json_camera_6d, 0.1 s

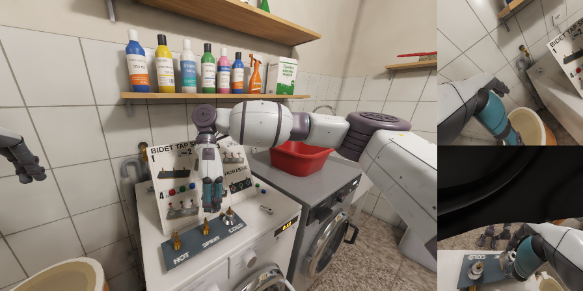R -16 165 438, 0 95 31, 3 31 -95, 22, tips 21 36 153, 31 79 154, 6 77 154. L -400 89 278, 0 95 31, 42 28 -86, 119, tips 22 14 152, 30 -130 154, 6 -130 154. Base. Head -25 18. Camera 435, 0 -95 -32
{"right": {"position": [-0.016, 0.165, 0.438], "rotation": [1.000, -0.010, 0.025, 0.027, 0.312, -0.950], "gripper": 0.022, "thumb": [0.021, 0.036, 0.153], "index": [0.031, 0.079, 0.154], "middle": [0.006, 0.077, 0.154]}, "left": {"position": [-0.400, 0.089, 0.278], "rotation": [0.906, -0.132, 0.403, 0.424, 0.284, -0.860], "gripper": 0.119, "thumb": [0.022, 0.014, 0.152], "index": [0.030, -0.130, 0.154], "middle": [0.006, -0.130, 0.154]}, "base": [0.000, 0.000, 0.000], "head": [-0.437, 0.320]}

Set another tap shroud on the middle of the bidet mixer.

{"right": {"position": [-0.043, 0.169, 0.425], "rotation": [0.976, -0.070, 0.206, 0.217, 0.304, -0.927], "gripper": 0.007, "thumb": [0.024, 0.056, 0.147], "index": [0.030, 0.065, 0.150], "middle": [0.007, 0.069, 0.151]}, "left": {"position": [-0.399, 0.089, 0.278], "rotation": [0.906, -0.133, 0.402, 0.424, 0.285, -0.860], "gripper": 0.119, "thumb": [0.022, 0.014, 0.152], "index": [0.030, -0.130, 0.154], "middle": [0.006, -0.130, 0.154]}, "base": [0.000, 0.000, 0.000], "head": [-0.437, 0.320]}
